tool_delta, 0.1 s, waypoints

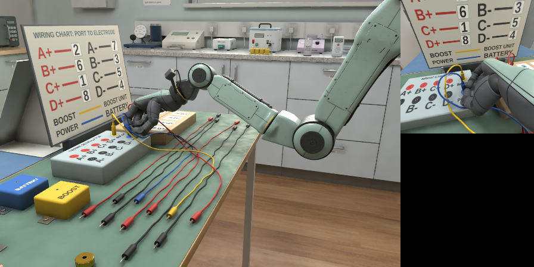R -194 309 950, -45 78 -44, -72 -2 70, 0, tips 24 46 128, 24 69 131, 8 54 76, -13 52 68. Base. Camera 1084, 0 30 95, 100 -1 0

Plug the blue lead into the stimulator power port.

R493498513501496500500t500515492i503484491m500500500r500500500 B500500500
